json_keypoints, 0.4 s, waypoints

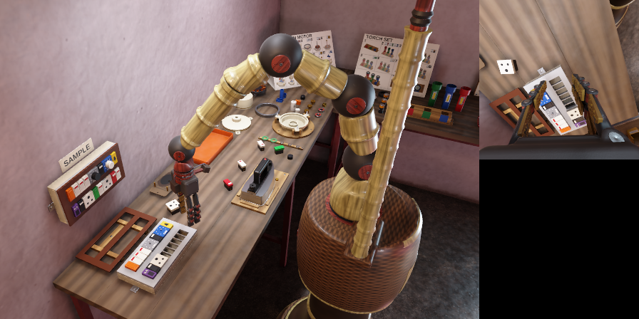R 548 212 132, 1 1 -100, -90 44 0, 58. Base. Camera -47 1026 1122, 35 -72 -61, -90 -44 0
{"arm": {"points": [547.0, 211.1, 252.0, 582.9, 195.0, 132.1, 512.8, 229.2, 131.9]}, "base": [0.0, 0.0, 0.000]}

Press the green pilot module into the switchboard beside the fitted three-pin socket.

{"arm": {"points": [526.7, 62.5, 289.8, 552.2, 31.8, 170.1, 503.1, 92.5, 169.5]}, "base": [-0.1, 0.0, 0.000]}
